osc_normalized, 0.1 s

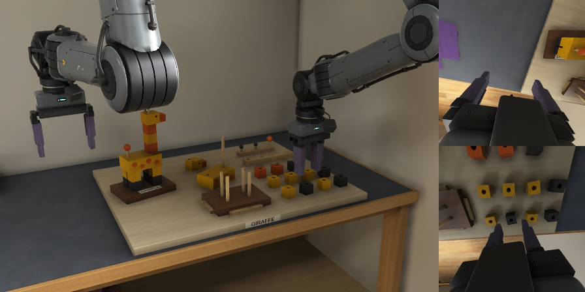R 196 -247 87, 0 0 -100, 8 -100 0, 42. L 320 300 200, 0 0 -100, 0 -100 0, 94. Base. Camera -684 421 522, 85 -41 -33, -44 -90 -2

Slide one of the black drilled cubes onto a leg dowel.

[-0.001, 0.003, -0.050, 0.000, 0.000, 0.007, 0.10, 0.000, 0.000, 0.000, 0.000, 0.000, 0.000, -1.00, 0.000, 0.000, 0.000]
